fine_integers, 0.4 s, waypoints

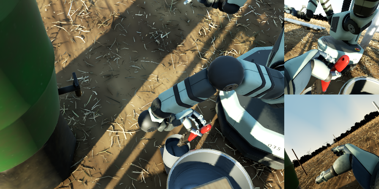R 543 -96 466, 62 78 4, 75 -61 26, 81, tips 13 -10 103, 18 89 104, 3 90 105, -11 90 102. L 267 368 310, -86 -1 -50, -1 100 1, 21, tips 11 -16 105, 20 -50 105, 4 -50 105, -10 -48 102. Camera 246 921 1194, 24 -54 -81, -90 -43 2
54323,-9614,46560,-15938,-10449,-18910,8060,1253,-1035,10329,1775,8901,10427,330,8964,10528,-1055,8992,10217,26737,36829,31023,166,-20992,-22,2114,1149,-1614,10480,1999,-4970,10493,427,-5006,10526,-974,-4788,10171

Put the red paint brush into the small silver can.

54338,-9676,46622,-16021,-10382,-18830,8060,1251,-1032,10330,1776,8896,10428,329,8961,10529,-1056,8988,10219,27439,36358,29273,2415,-21345,-231,616,1603,-5382,8972,1687,-3269,9682,431,-3920,9999,-937,-4305,9984
